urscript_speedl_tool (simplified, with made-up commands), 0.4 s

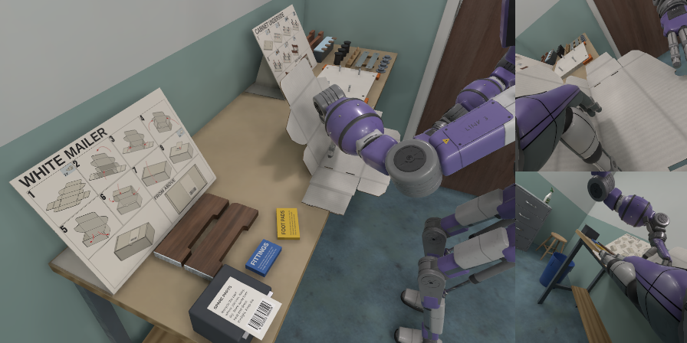R 502 688 858, -41 88 -25, -75 -47 -46, 29, tips 55 104 74, 27 144 97, 4 153 102, -18 145 97. L 237 605 872, 1 100 -1, -38 0 -93, 94, tips 15 8 124, 21 -101 126, 4 -101 126, -13 -102 122. Base. Camera 1455, 0 63 77, 100 1 0

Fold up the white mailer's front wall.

right: speedl(in_tool([0.032, -0.014, -0.006, -0.05, 0.03, -0.06]), a=5)
right: rq_move(177)
right: set_thumb([0.000, 0.000, 0.000])
right: set_index([0.000, 0.000, 0.000])
right: set_middle([0.000, 0.000, 0.000])
right: set_ring([0.000, 0.000, 0.000])
left: speedl(in_tool([-0.004, -0.007, 0.020, 0.00, 0.00, 0.00]), a=5)
left: rq_move(6)
left: set_thumb([0.000, 0.000, 0.000])
left: set_index([0.000, 0.000, 0.000])
left: set_middle([0.000, 0.000, 0.000])
left: set_ring([0.000, 0.000, 0.000])
set_base([0.000, 0.000, 0.000])
